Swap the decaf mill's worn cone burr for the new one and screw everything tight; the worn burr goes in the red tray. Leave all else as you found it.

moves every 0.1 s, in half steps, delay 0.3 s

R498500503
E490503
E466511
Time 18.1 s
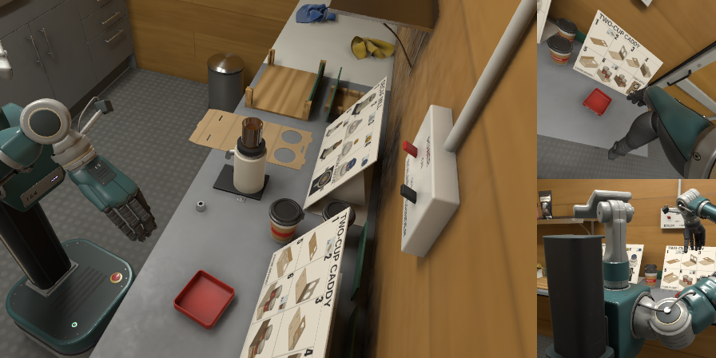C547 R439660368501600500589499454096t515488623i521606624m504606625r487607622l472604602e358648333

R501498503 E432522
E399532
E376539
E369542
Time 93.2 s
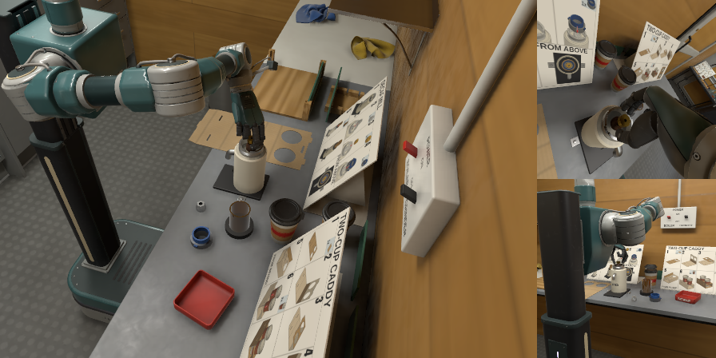C547 R501686460501600500530500404036t515521624i523573625m506572625r490539564l479539559e461615411

R497500502499614498500e504506523
R498500501499614498500r500500501
R498500501500614500500
R499500498500614500500e498534460
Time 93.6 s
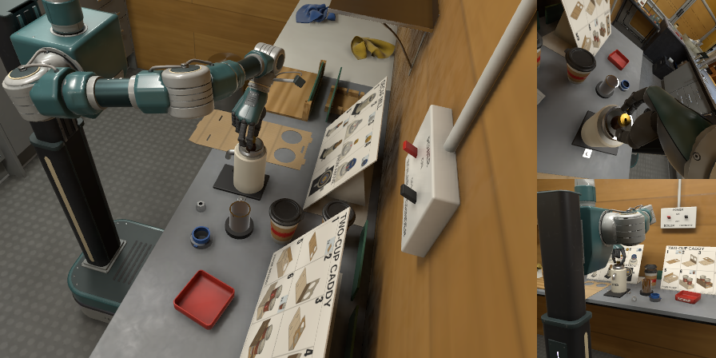C547 R500686460500600500449500414036t515521624i523572625m506572625r490540565l479539560e464623420

R497500499499614498500
R497500499501614497500e486506425
R496500500501612497500
R496500500501614497500
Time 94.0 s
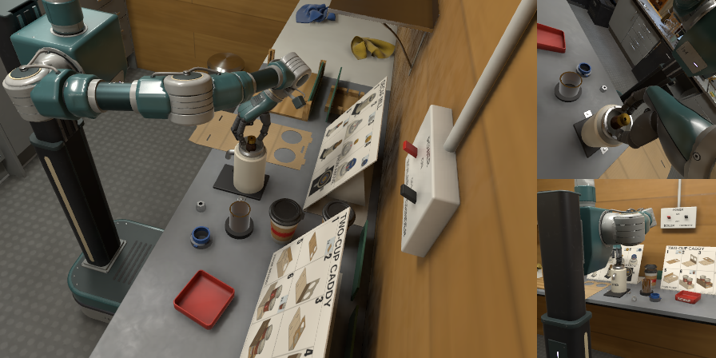C547 R500686460500600499402500480036t515521624i523572625m506572625r490540566l479539560e465627417

R497500502502614499500
R498498501502614499500
R497500502501612497500
R497498502501594497500
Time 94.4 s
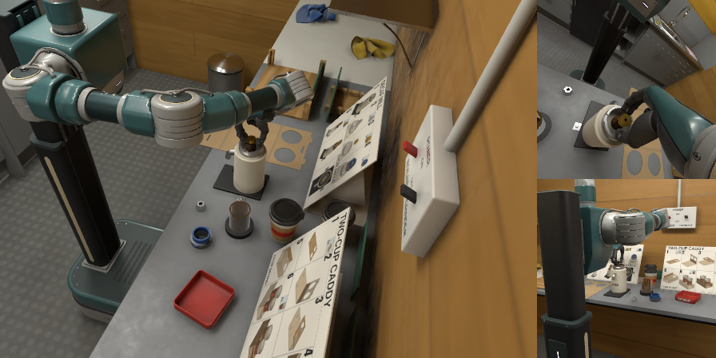C547 R500686460500600499419501559036t515521624i523572625m506572625r490540566l479539560e460627399

R496498505501570497500
R498500505501538497500
hold
hold
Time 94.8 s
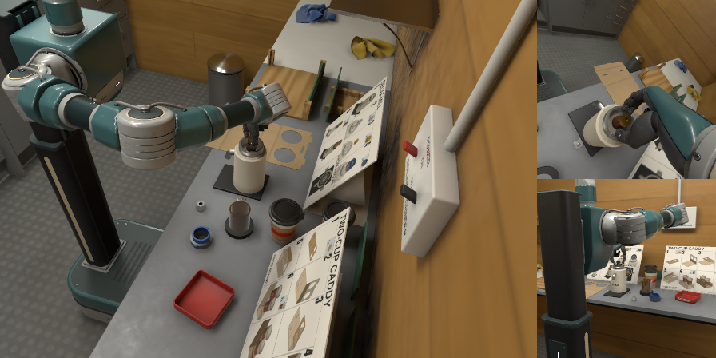C547 R500686460499600499484501599036t515521624i523572625m506572625r490540566l479539560e450622381

hold
Rt500502500i500498500m500498500
Rt500504500i500495500m500495500
Rt500504500i500495500
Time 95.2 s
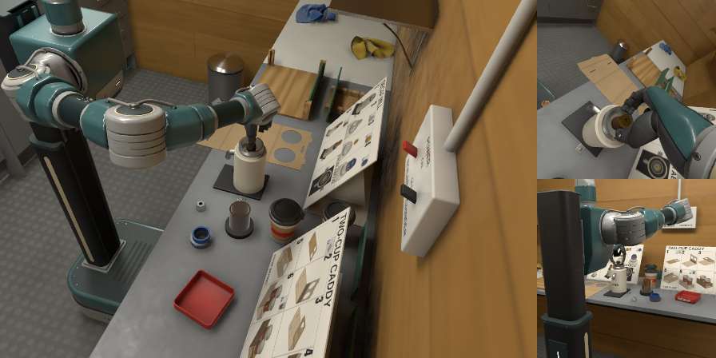C547 R500686460500600500501500600036t515521624i523572625m506572625r490540566l479539560e448620379

Rt500504500i500495500m500495500
R498500501500498500500t500504500i500495500m500495500
Ri500495500m500495500
R499498503500496500500t500504500i500495500m500495500
